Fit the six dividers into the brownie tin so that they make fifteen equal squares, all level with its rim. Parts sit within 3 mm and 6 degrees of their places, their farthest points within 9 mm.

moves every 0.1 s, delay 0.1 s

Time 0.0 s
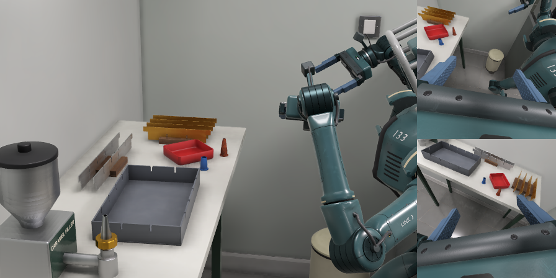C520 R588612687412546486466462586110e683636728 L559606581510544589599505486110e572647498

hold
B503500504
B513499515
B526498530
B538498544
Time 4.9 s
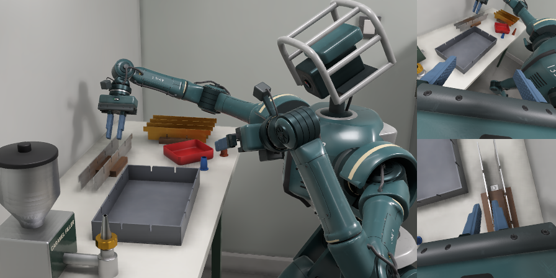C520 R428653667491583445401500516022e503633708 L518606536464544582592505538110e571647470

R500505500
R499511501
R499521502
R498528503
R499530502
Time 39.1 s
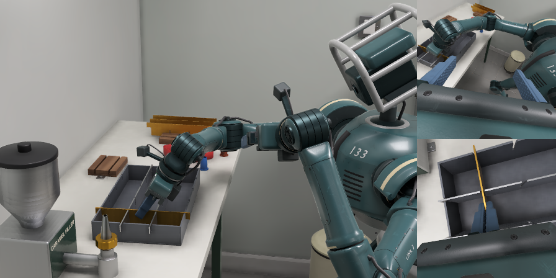C520 R457670575445583505510500600007e513640641 L533606536484544588599505516110e569647461

R500500500
hold
hold
R500497500
R500491500
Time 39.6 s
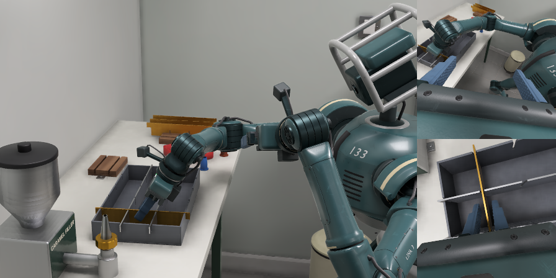C520 R457670575445583505510500600022e513640641 L533606536484544588599505516110e569647461

R500480502
R501467507
R502462519
R504467536
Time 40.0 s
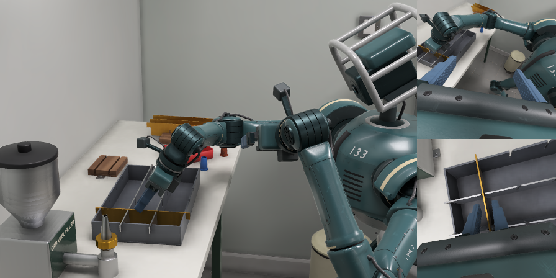C520 R458660577444583505510500600022e513634644 L533606536484544588599505516110e569647461

R504478549500501500500
R504487556
R505495557
R506499558
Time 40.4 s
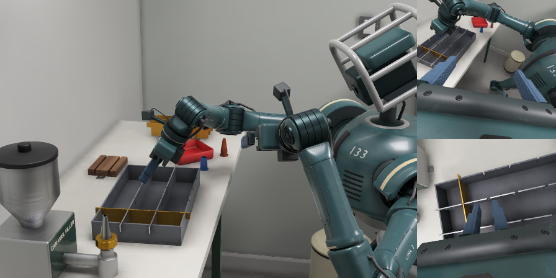C520 R459651598444583506511500599022e517633663 L533606536484544588599505516110e569647461

R506500558
R505500558501501500500
R505500557
R505500557500501500500
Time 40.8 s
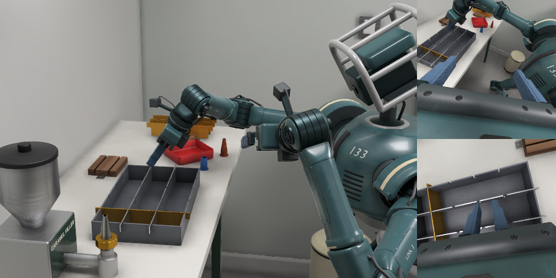C520 R461651622444583507511500599022e527635682 L533606536484544588599505516110e569647461

R505501557
R505500557
R506500558
R506500557500501500500
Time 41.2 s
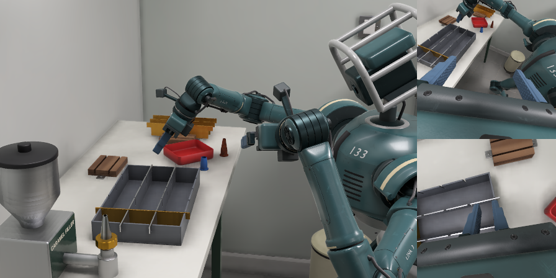C520 R463651646444583506512500599022e541636697 L533606536484544588599505516110e569647461

R505500557
R505500558
R505499558501501500500
R506500558
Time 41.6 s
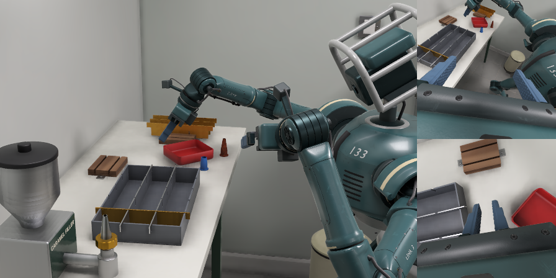C520 R465651671444583507513500599022e555635707 L533606536484544588599505516110e569647461

R506500557500501500500
R506500558
R505500558
R505500557
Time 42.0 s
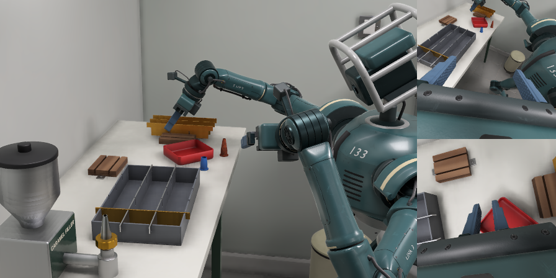C520 R468651695444583508514500599022e566634711 L533606536484544588599505516110e569647461

R505500557
R505501557500501501500
R506505557
R505511555501501500500
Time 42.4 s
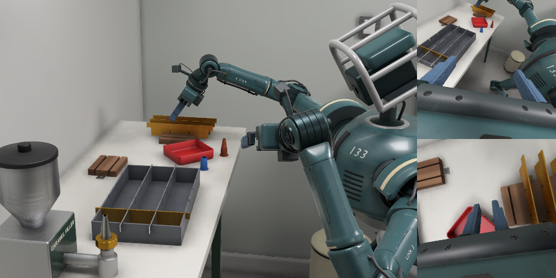C520 R469652719444582508515500599022e571633713 L533606536484544588599505516110e569647461

R505518550
R504526539
R503530526
R501529512
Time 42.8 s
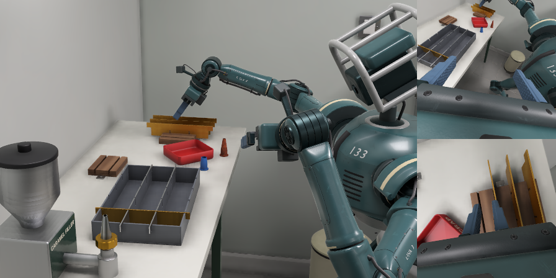C520 R471660738444583509515500599022e573633713 L533606536484544588599505516110e569647461

R500524503
R500517500
R500509500
hold
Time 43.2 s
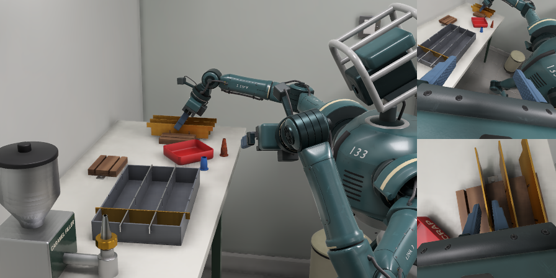C520 R471670740444583509515499599022e574633714 L533606536484544588599505516110e569647461

hold
hold
R500500500500500500478
hold
hold
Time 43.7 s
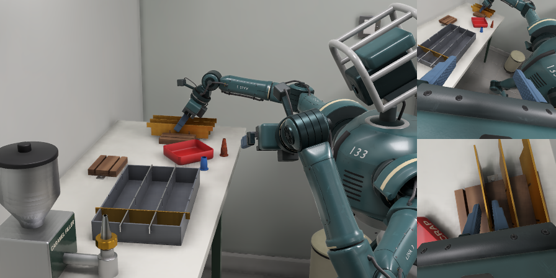C520 R471670740444582509515499599013e574633714 L533606536484544588599505516110e569647461

hold
hold
hold
R500497500
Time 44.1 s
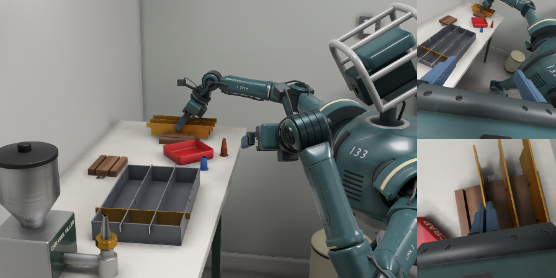C520 R471670740444582509515499599002e574633714 L533606536484544588599505516110e569647461

R500492500
R500482499
R500470497
R499462489
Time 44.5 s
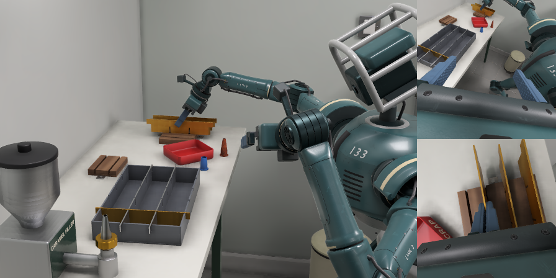C520 R471663740444583509515499599002e573633713 L533606536484544588599505516110e569647461

R497461474
R496469459
R495480450
R495490445499499500500e494498499
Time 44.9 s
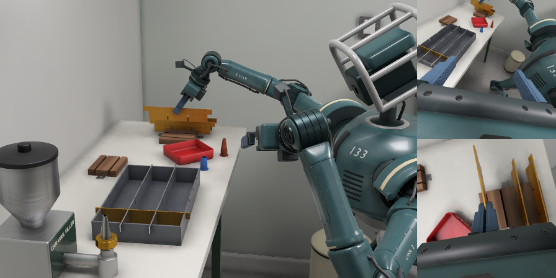C520 R470650724444582510515499599002e571633713 L533606536484544588599505516110e569647461

R494496444499499499500e493499498
R495499443e488500497
R495501443500499499500e484503495
R495501443e482502494 Le499500500
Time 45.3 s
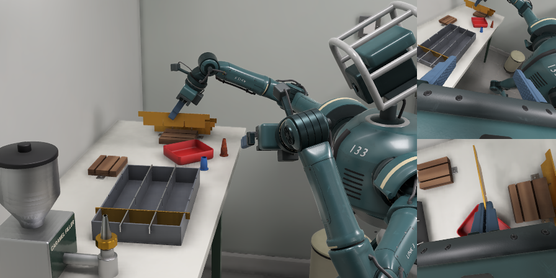C520 R468649701445583509514499599002e566633711 L533606536484544588599505516110e569647461

R494500443
R494499444500499500500
R495501443
R495500443499499499500
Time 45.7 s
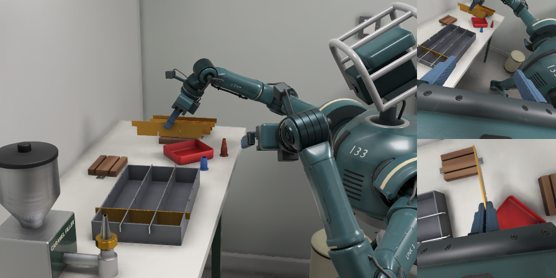C520 R466649676445583508513499599002e556634707 L533606536484544588599505516110e569647461

R495499443
R494500442500499499500
R494501442
R495500443500499500500
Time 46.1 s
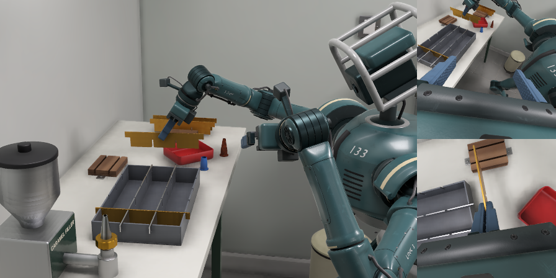C520 R464649652446584507512499599002e541635697 L533606536484544588599505516110e569647461

R495500443
R495500444499499499500e469495467
R495500443
R495500443500499500500
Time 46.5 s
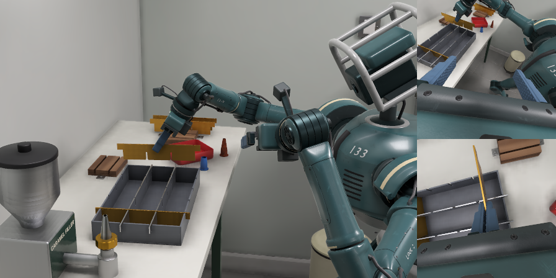C520 R462649628447584506511500599002e528634683 L533606536484544588599505516110e569647461

R495501443500499500500
R495502444
R495504446
R496507452500499500500
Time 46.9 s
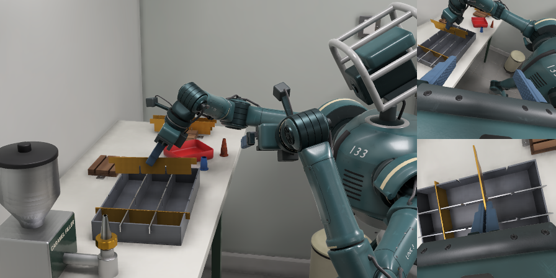C520 R460650605447585506511500599002e518633665 L533606536484544588599505516110e569647461

R496510462
R497512473
R499511485
R500508494
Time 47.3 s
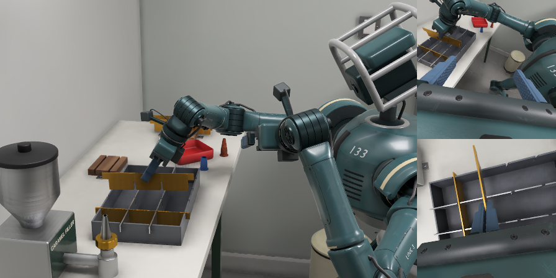C520 R459654592447584506510500600002e515634655 L533606536484544588599505516110e569647461

hold
hold
hold
R500500501
R500503501499501500500
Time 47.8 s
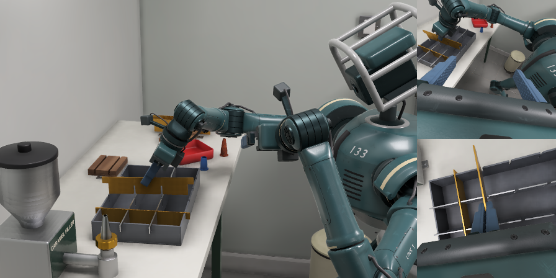C520 R459655592447584505510500600002e515634655 L533606536484544588599505516110e569647461

R501505501
R501506500
R500506500
R500506500
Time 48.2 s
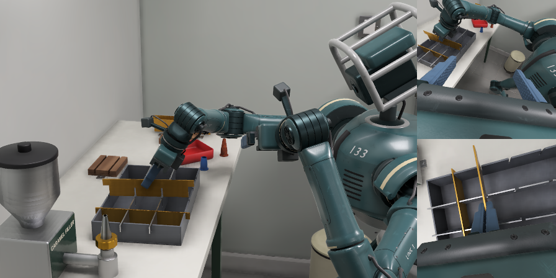C520 R459658592447585505510501599002e515636656 L533606536484544588599505516110e569647461

R500506500
R500505500
R500505500
R500505500
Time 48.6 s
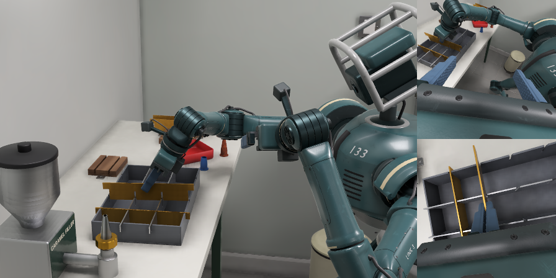C520 R459660592447585505511501599002e515637656 L533606536484544588599505516110e569647461

R500506500
R499505500
R498505500
R498505500
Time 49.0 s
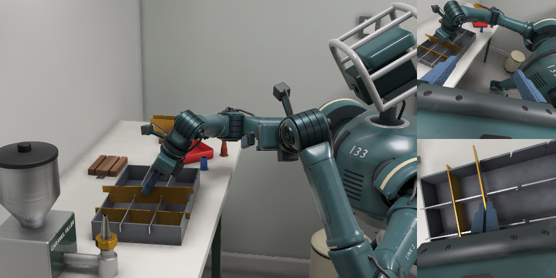C520 R459663592447585505510501599002e516638657 L533606536484544588599505516110e569647461

R499505500
R499505500
R500506500500500502500
R500506500501500503500
